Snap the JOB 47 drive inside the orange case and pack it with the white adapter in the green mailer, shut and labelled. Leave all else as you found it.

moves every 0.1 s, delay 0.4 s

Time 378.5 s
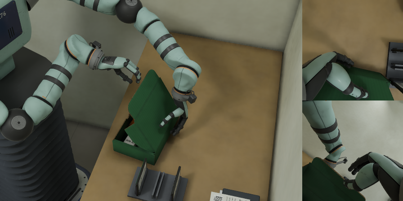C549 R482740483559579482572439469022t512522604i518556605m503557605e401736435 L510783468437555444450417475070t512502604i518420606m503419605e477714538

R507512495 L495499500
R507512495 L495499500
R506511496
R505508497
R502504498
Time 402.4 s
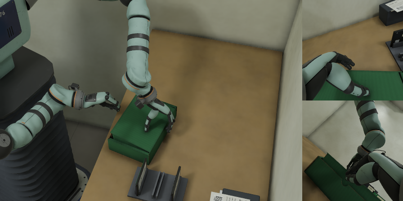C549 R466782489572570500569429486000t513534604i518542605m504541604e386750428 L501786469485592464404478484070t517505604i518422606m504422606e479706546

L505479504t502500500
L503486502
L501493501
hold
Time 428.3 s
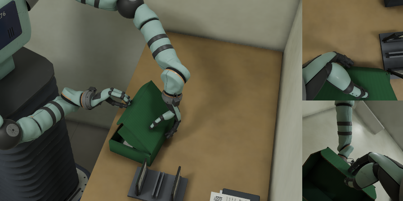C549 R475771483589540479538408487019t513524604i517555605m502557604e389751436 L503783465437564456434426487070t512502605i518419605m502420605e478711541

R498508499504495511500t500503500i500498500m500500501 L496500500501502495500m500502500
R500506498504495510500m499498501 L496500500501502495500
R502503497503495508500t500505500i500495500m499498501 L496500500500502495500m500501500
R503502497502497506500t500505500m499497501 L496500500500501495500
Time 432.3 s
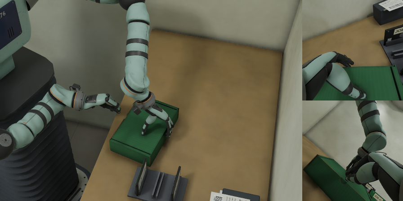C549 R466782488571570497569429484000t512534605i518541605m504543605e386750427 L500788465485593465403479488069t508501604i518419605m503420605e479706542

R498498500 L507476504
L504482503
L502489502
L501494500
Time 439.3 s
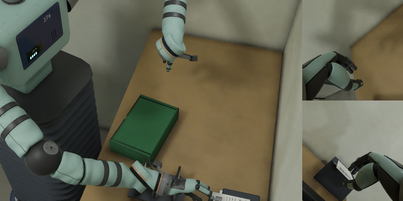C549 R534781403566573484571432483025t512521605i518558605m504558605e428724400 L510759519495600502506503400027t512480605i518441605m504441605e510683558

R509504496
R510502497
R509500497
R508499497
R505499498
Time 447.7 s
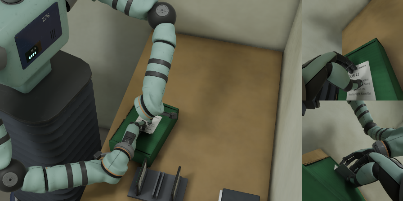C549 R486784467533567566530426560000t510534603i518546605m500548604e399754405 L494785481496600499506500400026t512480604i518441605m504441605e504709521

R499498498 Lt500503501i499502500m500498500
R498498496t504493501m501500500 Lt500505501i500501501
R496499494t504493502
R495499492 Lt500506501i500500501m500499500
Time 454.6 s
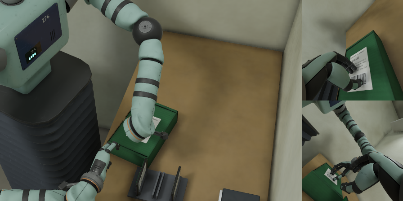C549 R466767430533567566530426560040t513513605i518565605m503565605e377740386 L487785467495600509504509400025t513479604i517441605m504441605e493709502

Lt500503501
R501499502
hold
Lt500504501
hold
Lt500504501
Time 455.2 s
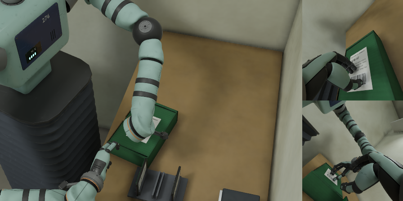C549 R466767430533567566530426560040t513513605i518565605m503565605e377740386 L487785467495600509504509400025t513479604i517441605m504441605e493709502

L499505504497500500500t500505502
L499505504489500500500
R500498502 L499505504487500500500
L499504503492500500500
L499503501496500500500
Lt500498499i501498501
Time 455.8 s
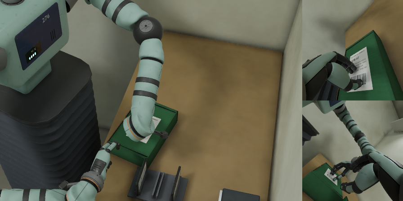C549 R466767430533567566530426560040t513513605i518565605m503565605e377740386 L487785467496600506504506400026t513479604i517441605m504441605e494709504

hold
Lt500497499
L500504501i500498501
L500500501500500501500t500505499i500492501m500494500
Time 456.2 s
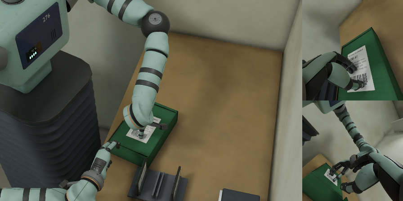C549 R467767431533568566530426561040t513513605i518565605m503565605e377740386 L487785467496600492504492400030t513484606i517442604m504441605e499710511

L500492501503500501500t500506499i500490501m500493500e498498497
L503481506505500500500t500506500i500489501
L507471513506500500500i500497500
L511469523506500501500i500501499
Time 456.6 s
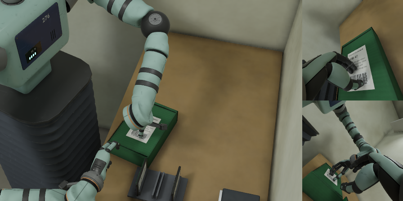C549 R466767431533567566530426561040t513513605i518565605m503565605e377740386 L487785467496600493504493400027t513481605i518442605m504441605e498709511

L517472533i500503499
L521475538
L522476539
L520477538
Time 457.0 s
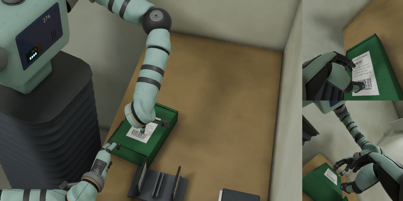C549 R467767430533567566530426560040t513513605i518565605m503565605e377740386 L489776471496600501504501400042t513487604i518432606m504434605e501701513

L518478535e509482533
L515482528
L510487520
L506492512
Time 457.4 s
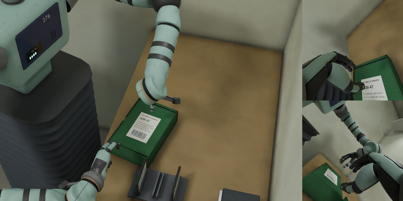C549 R467767431533567566530426561040t513513605i518565605m503565605e377740386 L497767485495600502504502400041t513488605i518434605m504434605e507693525

L502497505
hold
hold
hold
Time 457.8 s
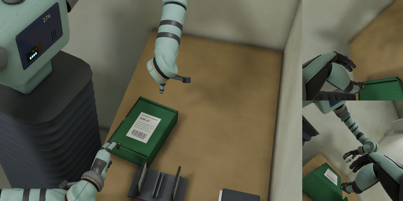C549 R467767431533568566530426561040t513513605i518565605m503565605e377740386 L504759497495600502504502400041t513488605i518434605m504434605e510686538

hold
hold
hold
hold
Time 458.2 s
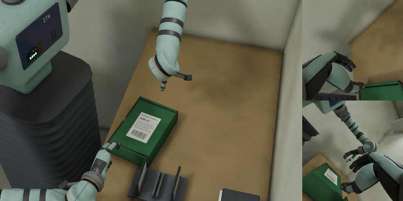C549 R467767430533567566530426560040t513513605i518565605m503565605e377740386 L505758498495600503504503400041t513488605i518434605m504434605e510686538

hold
hold
hold
hold
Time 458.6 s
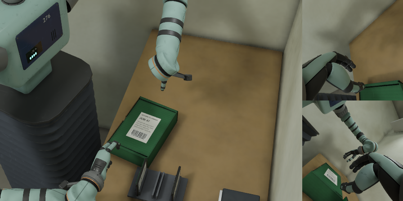C549 R467767431533568566530426561040t513513605i518565605m503565605e377740386 L505758498495600503504503400041t513488605i518434605m504434605e510686538

hold
hold
hold
hold
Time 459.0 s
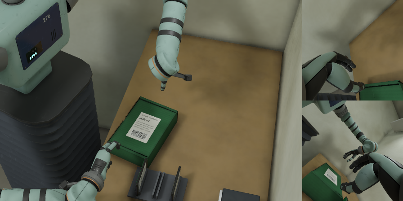C549 R467767431533568566530426561040t513513605i518565605m503565605e377740386 L505758498495600503504503400041t513488605i518434605m504434605e510686538

done
